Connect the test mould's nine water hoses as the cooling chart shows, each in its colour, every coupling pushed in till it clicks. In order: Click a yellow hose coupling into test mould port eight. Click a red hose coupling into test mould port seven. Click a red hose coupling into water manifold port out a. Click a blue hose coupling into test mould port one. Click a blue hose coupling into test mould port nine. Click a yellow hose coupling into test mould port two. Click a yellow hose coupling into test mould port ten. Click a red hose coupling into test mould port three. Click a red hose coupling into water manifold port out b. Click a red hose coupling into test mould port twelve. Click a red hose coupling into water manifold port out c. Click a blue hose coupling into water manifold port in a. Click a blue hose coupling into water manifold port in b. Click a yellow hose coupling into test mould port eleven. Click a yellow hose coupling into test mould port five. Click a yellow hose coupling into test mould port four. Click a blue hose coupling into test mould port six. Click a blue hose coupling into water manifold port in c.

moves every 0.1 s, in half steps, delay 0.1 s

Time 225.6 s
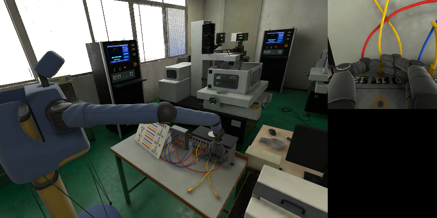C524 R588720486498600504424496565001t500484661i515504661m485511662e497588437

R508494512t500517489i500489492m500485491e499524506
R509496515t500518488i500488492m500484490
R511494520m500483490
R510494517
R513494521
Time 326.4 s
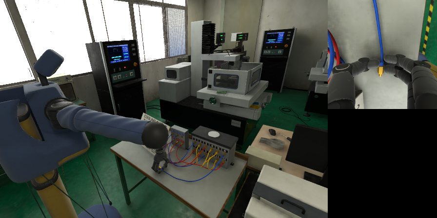C524 R484734485500600501423500436008t500482659i515512660m485514661e486592392

Ri500495500
Rt500504498i500499499m500496499
Rt500505498
R497494501i500500499
R497484501m500496499
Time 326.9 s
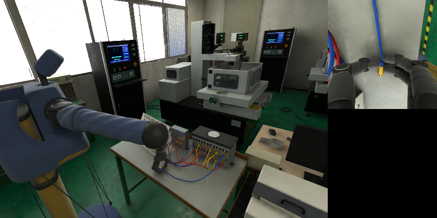C524 R484734485500600501423500436006t500483658i515510660m485514660e486592392

R497472501
R498452499500502500500t500503499i500498499
R496432498497508501500t500504499m500496499
R497410501497522503500t500504498i500497499m500496498
R498394504497536507500t500505498m500495498
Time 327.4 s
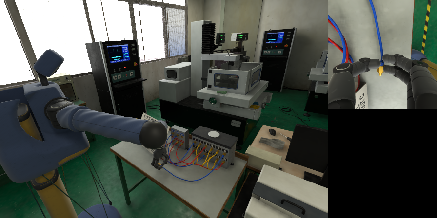C524 R484723485499600500420500439004t500484658i515509660m485513661e485590389

R508388508496550509500t500506497i500496498m500494497e493460486
R518392514495558511500
R540410533497562512500t500507497i500496498m500493497
R560434548498566514500t500507496m500492496
R578458561501568513500t500508496i500495498e518486543
